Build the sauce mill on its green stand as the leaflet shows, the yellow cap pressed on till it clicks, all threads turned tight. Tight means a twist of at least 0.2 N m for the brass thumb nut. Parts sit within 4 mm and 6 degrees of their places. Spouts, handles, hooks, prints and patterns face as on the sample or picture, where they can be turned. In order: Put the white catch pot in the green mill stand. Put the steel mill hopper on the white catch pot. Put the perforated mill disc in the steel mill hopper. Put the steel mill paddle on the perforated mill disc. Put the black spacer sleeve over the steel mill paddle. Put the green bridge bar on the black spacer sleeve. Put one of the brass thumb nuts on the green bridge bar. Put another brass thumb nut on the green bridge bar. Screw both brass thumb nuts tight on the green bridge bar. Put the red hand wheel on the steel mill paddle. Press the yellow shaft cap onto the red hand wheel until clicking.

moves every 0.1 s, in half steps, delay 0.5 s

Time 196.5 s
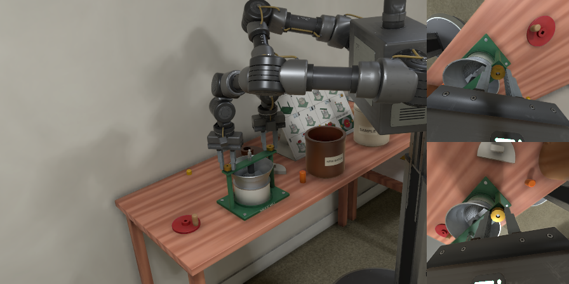C525 R532682610500600499599500513029e530573657 L493682580499600500404499528029e526588534

R498500499498612499500 L502500501500600500500
R497500500498612499500 L502500501500600500500e500500503
R497500500498612499500 L502500501500600500500e500502500
R497500500498614499500 L502500501500600500500e498508499
R499500502498612499500 L500500503500600500500e500500503
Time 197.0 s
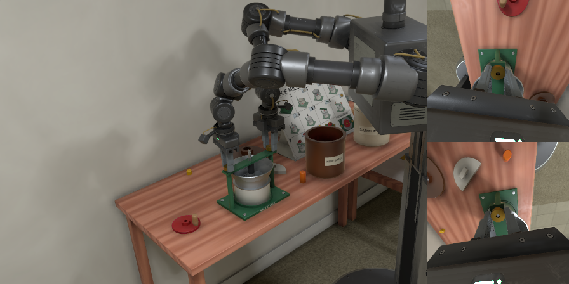C525 R532682610500600500558500419029e530576659 L493682580500600500468500595029e528583536

R499500502500612500500 L500500503500598500500e500502500
R499500502500612500500 L500500503500600500500e500500503
R499500502500614500500 L500500503500600500500e500500500
R499500502500612500500 L500500503500600500500e500500500
R499500502500612500500 L500500503500600500500
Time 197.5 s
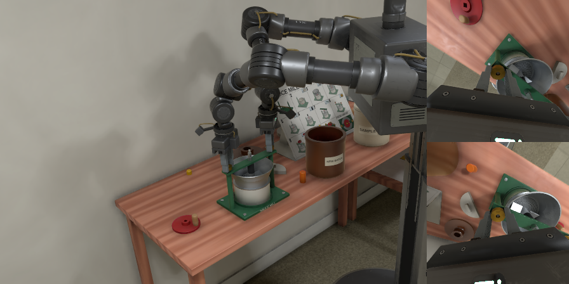C525 R532682609500600500464500407029e529580661 L493682580500600500552500585029e528583536

R500500503500612500500e500510507 L500500503500598500500e500500500
R500500503500612500500 L500500503502600501500e500500497
R500500503500612500500 L502500504502600501500e500500497
R500500503498612499500 L503500502500600500500
R500500503498604499510 L503500502502592501510
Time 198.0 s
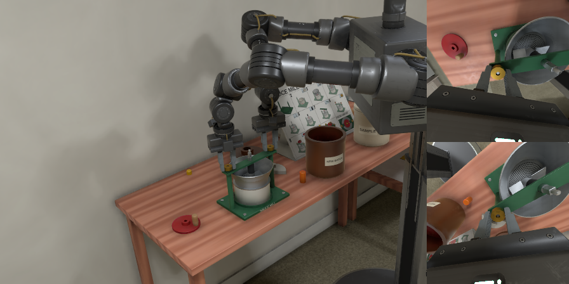C525 R532682609500600500405500469029e529583663 L493682580500600500597500523029e528583536

R500500503498568499508 L503500502502560501508
R502500501498528499500 L503500502500524500500
hold
R501500498500492500500 L498498499500494500500
R500500500500456500500e501488496 L498500499502460501500
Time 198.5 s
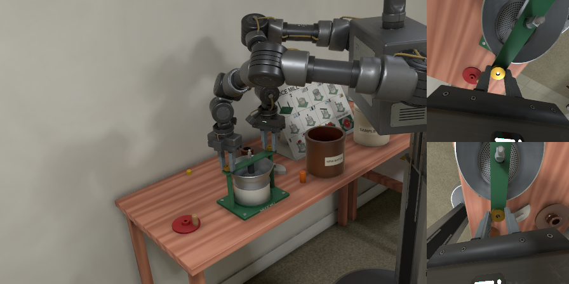C525 R532682609500600500427500569029e529586664 L493682580500600500575500434029e528582537

R500500500500416500500 L498500499502424501500
R500498500500392500500 L498500499500404500500
R501500498500388500500 L500500500500402500500
R500500500500388500500e501484496 L502500501500402500500
R502500501499388502500 L501500498500400500500
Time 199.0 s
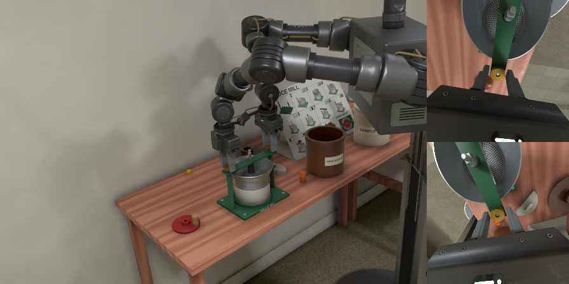C525 R532682610500600499450501587037e529588665 L493682580500600500555500417037e529580538

R500498500500388503500 L501500498500400500500
R501498498502388501500 L500500500500400500500
R501500498500388500500e501486488 L500500500500400500500
R500500500500388500500 L500500500500400500500
R499500502499388502500 L500500500500402500500e498512496
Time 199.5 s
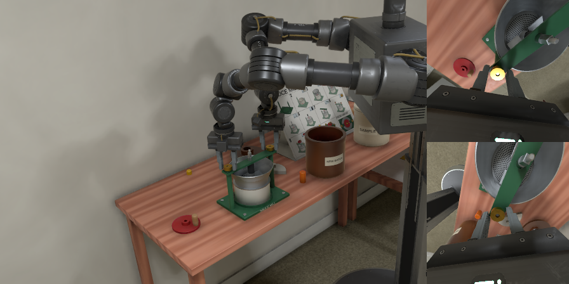C525 R532682610500600499404501529037e529585664 L493682580500600500595500470037e527585535

R502500501500388500500 L502500501500402500500e500500500
R502500501500388500500 L500498500500400500500
R501500498499388502500e502484491 L502500501500402500500e502500501
R500498500499388502500 L500500500500400500500e500500503
R500500500500388500500 L500500500500400500500e502496507
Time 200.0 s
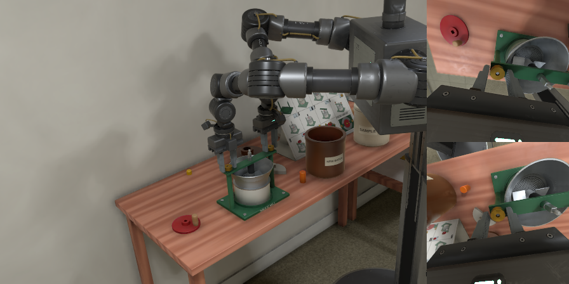C525 R532682610500600500423500436037e529581662 L493682580500600500584500554037e526592533

R500500500500388500500 L501500498501400498500e502496501
R500500500499388502500 L500498500500402500500
R500498500499388502500 L500498500500400500500e500500500
R500498500500388500500 L500500500500400500500e498500499
R500500500502388501500 L500502500500400500500e500494503
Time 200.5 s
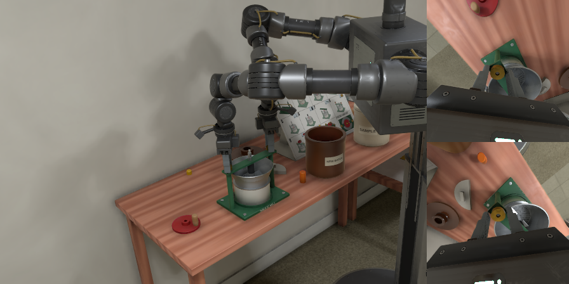C525 R532682610500600499510499401037e529577660 L493682580500600500513500599037e526592533

R500502500502388501500 L503502500500400500500
R501500498499388502500 L500498500500400500500e500498500
R500498500500394500500 L500498500501408498500
R502500501500430500500 L500498500500440500500
R500500500
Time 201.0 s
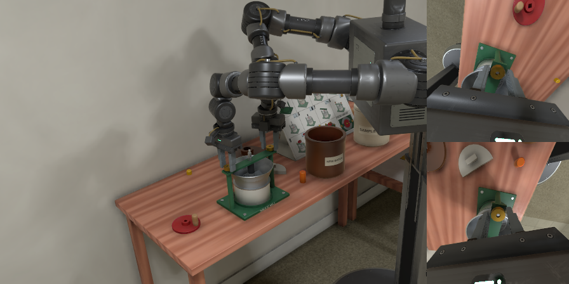C525 R532682610500600499592499462037e530574658 L493682580499600500426499567037e526592533

L500500500500496500500
R500498500500500500486 L500500500500500500486
hold
hold
hold
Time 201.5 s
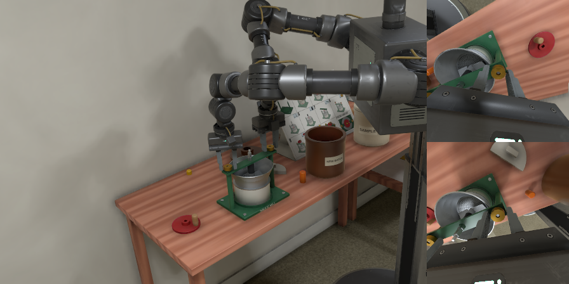C525 R532682610500600500588500547037e530572656 L493682580500600500400500497037e526593533

hold
R500500500500500500493
R500500500500500500504 L502500501501500498493
L502500501500500500504
hold
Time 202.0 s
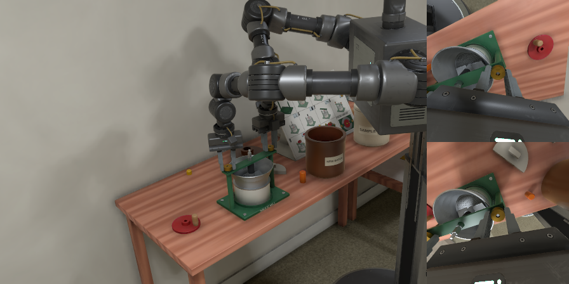C525 R532682610500600500587500549029e531572656 L493682580499600500400499494029e526593533

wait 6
R500500500500544500500e500500500 L502500501500542500500
R500500500500588500500 L502500501500582500500
R500500500500610500500 L502500501500602500500
R500500500498610499500 L502500501500604500500e504470511
R500500500498610499500 L502500501500604500500
R500500500498610499500e498510509 L502500501500604500500
R500500500498612499500 L502500501500606500500
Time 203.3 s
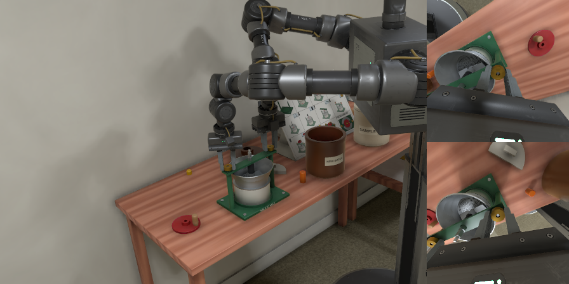C525 R532682610500600500595500531029e531572656 L493682580499600500401499512029e526593533

R500500500500612497500 L502500501500604500500
R500500500500614497500 L502500501500606500500e504484508
R500500500498612499500 L502500501500604500500e500500503
R500500500498610499500 L502500501500604500500e499506502
R499500502498612499500 L502500501500604500500e500500503
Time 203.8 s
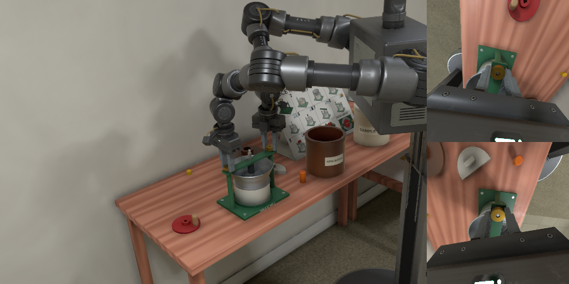C525 R532682610500600500585500447029e530575659 L493682580500600500442499581029e527586535

R499500502498612499500 L502500501500604500500e500500503
R499500502500612500500 L500500503500606500500e500502500
R499500502500612500500 L500500503500606500500e500502500
R499500502500608500500 L500500503500600500500e500500500
R499500502500582500500 L500500503500576500500
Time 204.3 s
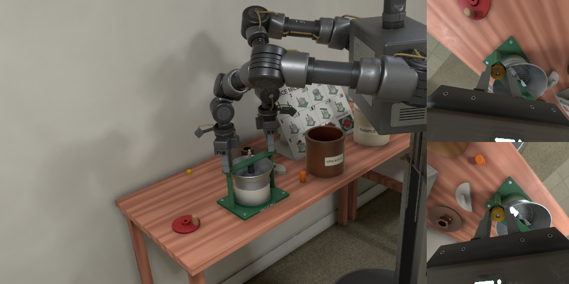C525 R532682609500600500494500400029e529579661 L493682580500600500537500593029e527583536

R499500502500552500500 L500500503500550500500
R499500502500534500500 L500500503500534500500e501498496
R499500502500532500500 L500500503500532500500e499504494
R499500502500532500500 L500500503500532500500
R499500502500532500500e500498500 L500500503500532500500
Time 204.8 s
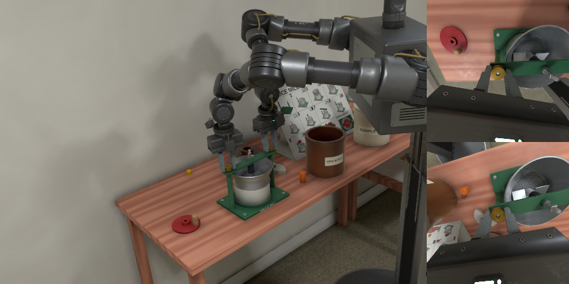C525 R532682609500600500415500447029e529582662 L493682580500600500596500529029e528583536

R500500503500530500500 L500500503502530501500e498504496
R500500503500530500500 L502500504502530501500
R500500503500524500500 L503500502500524500500e498508493
R500500503500516500500 L503500502500516500500
R500500503500510500500 L503500502500512500500
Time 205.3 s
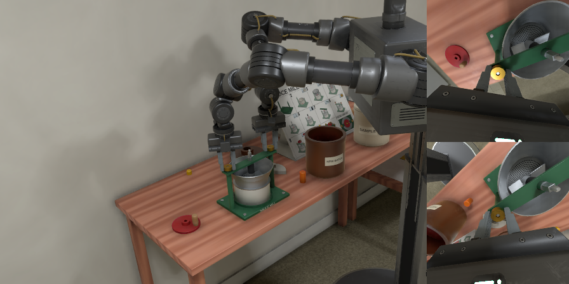C525 R532682609500600500403500476029e529583663 L493682580500600500600500498029e528583537

R502500501500496500500 L502500501500496500500
hold
hold
hold
hold
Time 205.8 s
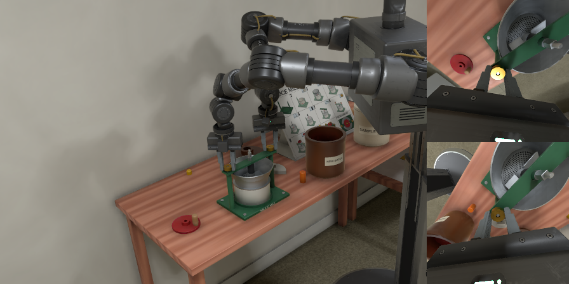C525 R532682609500600500400500497029e529584663 L493682580500600500598500478029e527584536

R502500501500512500500
R502500501500524500500
R502500501500532500500
R502500501500532500500
R502500501500524500500
R502500501500490500500 L502500501500500500500
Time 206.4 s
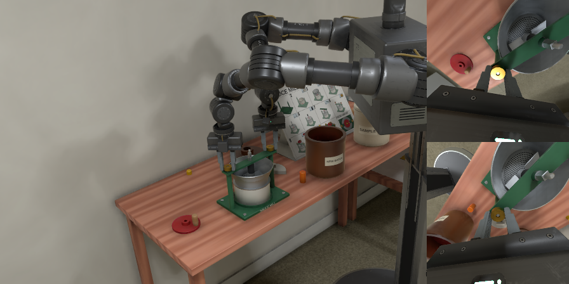C525 R532682609500600499400500495029e529584663 L493682580500600500598500480029e527584536

hold
hold
hold
hold
R500500500500504500500 L502500501500506500500
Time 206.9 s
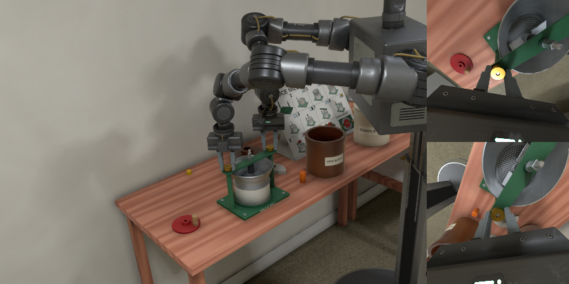C525 R532682609500600500401500517029e529585664 L493682580500600500598500480029e527584536

R500500500500510500500 L502500501500510500500
R500500500500514500500 L502500501500514500500
R500500500500514500500 L502500501500514500500
R500500500500510500500
hold
hold
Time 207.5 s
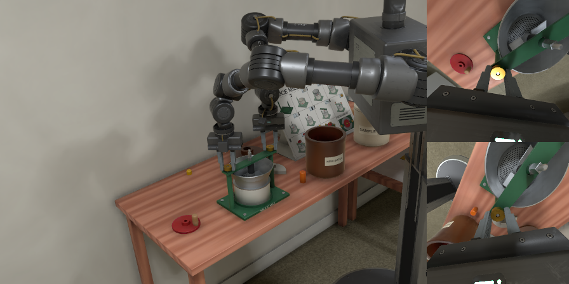C525 R532682609500600500400500510029e529585664 L493682580500600500598500479029e527584536

R502500501500506500500
R502500501500510500500
R500500500500512500500
R501500498500512500500
R501500498500510500500
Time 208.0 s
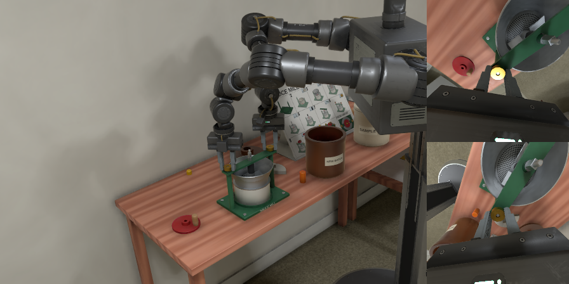C525 R532682609500600500402500518028e529585664 L493682580500600499596500472029e528583537

hold
hold
R500500500500502500520 L502498501501502498519
hold
hold
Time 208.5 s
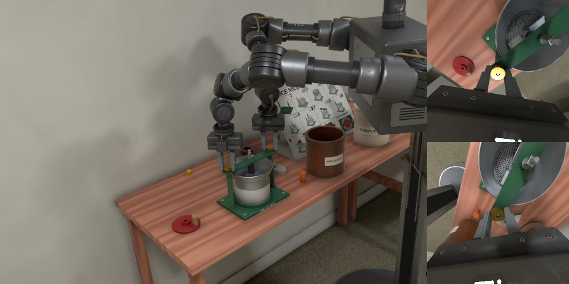C525 R532682609500600500403500524028e529585664 L493682580500600499596500472029e528583537

hold
hold
hold
R500498500
R502488501 L498490499
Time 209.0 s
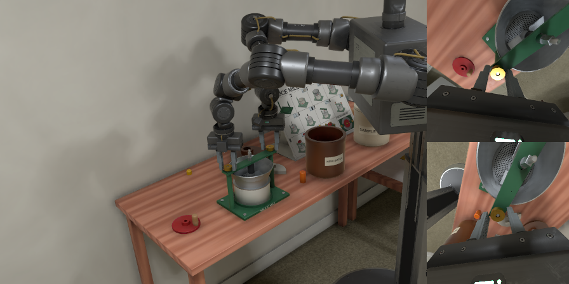C525 R532682609500600500403500526047e529585664 L493682580500600500596500471042e528583536

R502476501500498500500 L500476500499498502500
R502456501500492500500 L501458498499490502500
R504440505500484500500e512448511 L501450498500482500500
R507438520500474500500e517444528 L498460489500472500500
R512446537500466500500e521450541 L499480479500464500500
R514452551500460500500 L499498469500460500500
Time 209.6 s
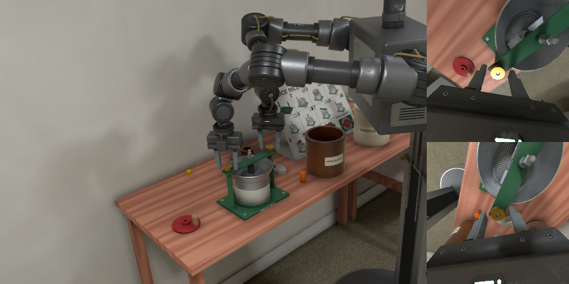C525 R532681610500600500404500527048e529585664 L493681580500600500596500471048e528583536

R516456558500460500500 L497508465501460498500
R518456559500460500500 L497514460501462498500
R518456559501462498500 L500518457500462500500
R518456559501460498500 L498518456500460500500
R518458559500460500500 L498518456500460500500
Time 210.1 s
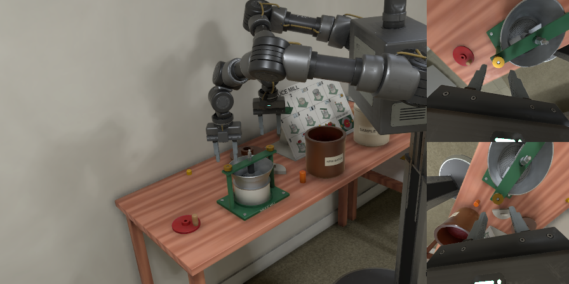C525 R534667615500600500400500506048e532574669 L493673577500600500600500493048e528577533

R518458559500460500500 L497518458500460500500
R517458561500462500500e551466559 L497516458500462500500
R518458562501462498500e558454552 L499516459500462500500
R520456560502462501500e563456553 L499518459500462500500
R519456557502462501500e561470552 L499520462500462500500
